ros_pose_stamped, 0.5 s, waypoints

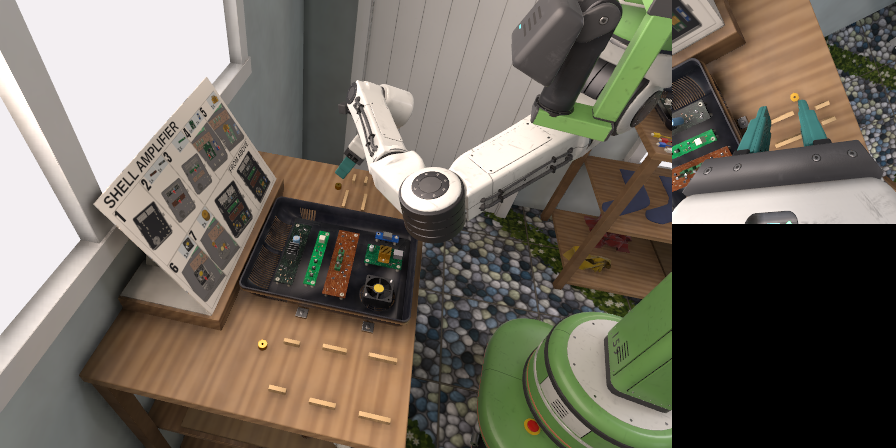R 794 -28 96, 41 -3 -91, -8 -100 0, 40. Base. Camera 548 789 778, 21 -66 -72, -93 -37 7
pose: {position: {x: 0.7943, y: -0.0280, z: 0.0965}, orientation: {x: 0.977, y: -0.037, z: 0.209, w: 0.006}}
gripper: {position: 0.0400}
base: {forward: 0.0000, left: 0.0000, turn_left: 0.000}

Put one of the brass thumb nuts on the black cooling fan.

pose: {position: {x: 0.8097, y: -0.0511, z: 0.0806}, orientation: {x: 0.977, y: -0.046, z: 0.209, w: 0.008}}
base: {forward: 0.0001, left: -0.0001, turn_left: 0.000}
